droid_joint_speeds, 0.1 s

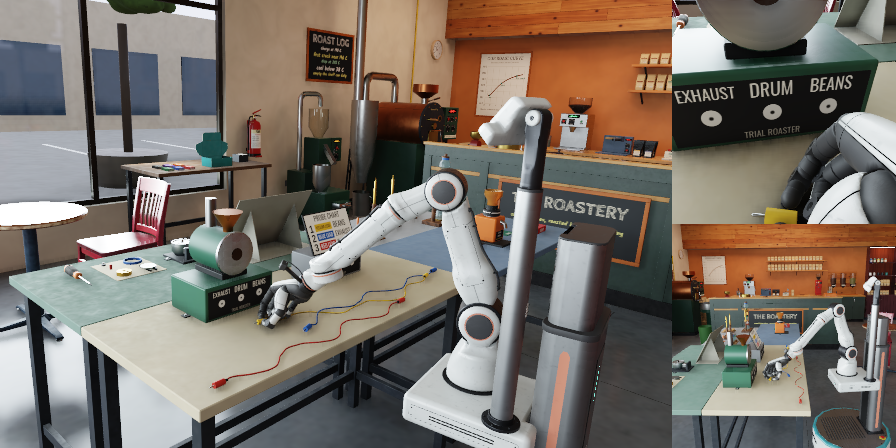R joints -15 13 121 -94 11 146, 678 168 -2, 29 46 -84, 82 -58 -4, 5, tips 25 48 154, 26 87 155, 9 61 106, -14 57 94, -30 55 84. Torso joints 347. Base. Camera -329 1309 691, 53 -81 -24, -83 -56 4

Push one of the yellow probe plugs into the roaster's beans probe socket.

[0.00, 0.00, 0.00, 0.00, 0.00, 0.00, 0.99, 0.000, 0.000, 0.000, 0.002, -0.011, 0.000, 0.000, 0.000, 0.000, 0.000, 0.000, 0.000, 0.000, 0.000, 0.000, 0.000, 0.000, 0.000, 0.00]
